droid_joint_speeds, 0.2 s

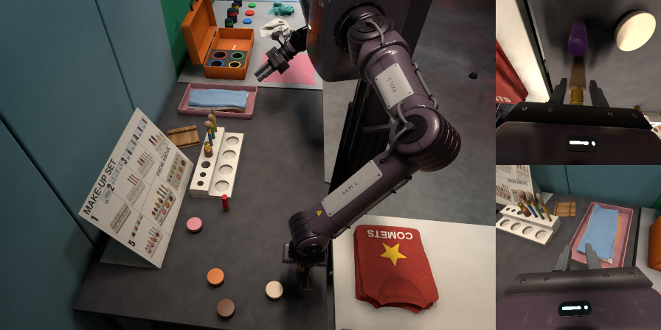R joints 28 86 -131 136 71 -13 -140, 258 -267 170, 81 14 -57, 17 -99 -1, 26. L joints 71 89 -118 87 -49 23 -18, 256 483 60, -10 -36 -93, 97 -26 0, 43. Torso joints 832. Base. Camera 442 918 963, -7 -67 -74, -99 14 -3

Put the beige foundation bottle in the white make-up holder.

[0.00, 0.00, 0.00, 0.00, 0.00, 0.00, 0.00, 0.76, -0.01, -0.02, -0.01, -0.01, 0.01, 0.00, 0.01, 0.64, 0.000, 0.000, 0.000, 0.00]
